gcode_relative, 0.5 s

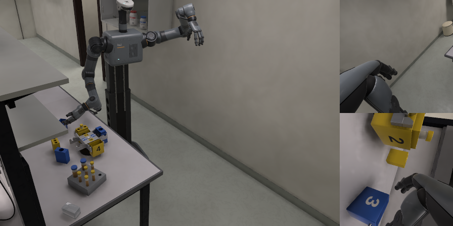R 268 -535 118, -57 -68 -47, 77 -64 -1, 92, tips 17 -7 123, 28 100 124, 6 104 125, -13 41 67. L 504 336 658, 0 0 -100, -100 0 0, 96, tips 17 13 122, 29 -106 123, 6 -107 125, -18 -107 121. Base. Camera 2027 -830 1238, -71 47 -53, 52 85 6

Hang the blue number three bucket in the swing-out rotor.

T1 G91 G1 X-10.0 Y-14.7 Z3.3 A13.6 B-12.0 C-27.2 S70.1
T1 M100 (thumb) 0.2 7.4 0.3
T1 M100 (index) -0.4 -5.5 0.6
T1 M100 (middle) 0.0 -8.5 0.0
